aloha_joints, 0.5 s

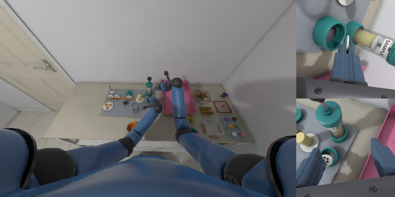R joints -6 23 95 18 -80 155, 676 -86 212, 56 37 -75, 56 -83 0, 80. L joints -36 17 77 -43 -62 -30, 625 -13 91, 76 18 -62, 60 15 79, 2. Torso joints 718. Base. Camera 103 2 834, 58 2 -81, 3 -100 0
[-0.624, 0.297, 1.338, -0.742, -1.078, -0.532, 0.02, -0.101, 0.404, 1.655, 0.322, -1.398, 2.705, 0.86, 0.718, 0.000, 0.000, 0.000]

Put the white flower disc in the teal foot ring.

[-0.595, 0.332, 1.215, -0.774, -1.005, -0.483, 0.00, -0.100, 0.404, 1.654, 0.322, -1.398, 2.705, 0.86, 0.718, 0.000, 0.000, 0.000]
